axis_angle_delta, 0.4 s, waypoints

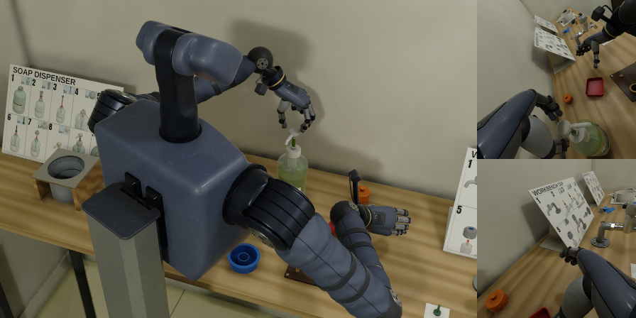R 591 -172 977, 59 39 -71, 56 -83 0, 96, tips 16 -23 117, 21 117 117, 4 117 119, -13 118 115, -28 113 96. L 599 138 1122, 0 0 -100, -52 85 0, 36, tips 15 -20 125, 24 -71 126, 7 -71 125, -10 -42 57, -21 -40 52. Base. Camera -577 -716 2201, 57 52 -64, 67 -74 -1

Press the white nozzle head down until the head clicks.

right position: 0.0 0.0 0.0; gripper: 9.6; thumb: 0.0 0.0 0.0; middle: 0.0 0.0 0.0; ring: 0.0 0.0 0.0; little: -0.1 0.2 -0.2
left position: 0.1 0.0 0.0; rotation: -0.09 0.80 -0.60 0.1; gripper: 2.3; thumb: 0.0 -1.0 -0.1; index: 0.0 0.8 -0.1; middle: 0.0 0.7 0.0; ring: 0.0 0.2 0.9; little: 0.0 0.1 0.7
base: 0.0 0.0 0.0
